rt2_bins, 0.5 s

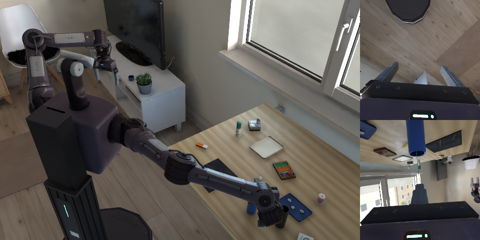R 144 -724 955, 87 38 -30, -40 92 0, 0. L 481 174 1015, 0 0 -100, 0 100 0, 110. Base. Camera -782 -814 1976, 71 32 -62, 40 -92 -1

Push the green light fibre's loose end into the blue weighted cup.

0 128 128 126 128 128 128 254 128 128 128 128 128 128 0 128 128 128
